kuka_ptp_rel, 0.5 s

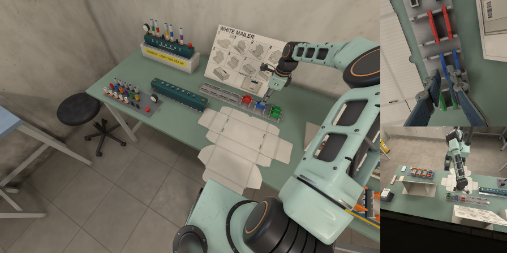R joints 12 61 34 69 -35 61 -64, 646 72 80, -1 -1 -100, 100 0 -1, 15. Torso joints 402. Base. Camera -21 168 703, 45 25 -86, 48 -88 0

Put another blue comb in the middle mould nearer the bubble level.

PTP_REL {A1 -0.33, A2 1.54, A3 -0.87, A4 0.06, A5 -0.37, A6 -1.99, A7 0.92}
